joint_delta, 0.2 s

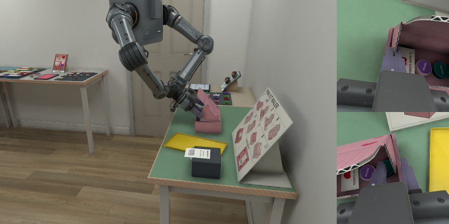R joints 60 43 -128 111 38 -51 74, 445 -133 103, 75 23 -62, 27 -96 -2, 30. L joints 63 -1 -146 96 45 -110 112, 387 49 98, 85 28 -45, 32 -95 2, 2. Torso joints 649. Base. Camera 846 -1294 605, -42 83 -37, 89 45 -1

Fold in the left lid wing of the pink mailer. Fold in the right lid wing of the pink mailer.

R500501501500499500500500 L500498499498500499502498
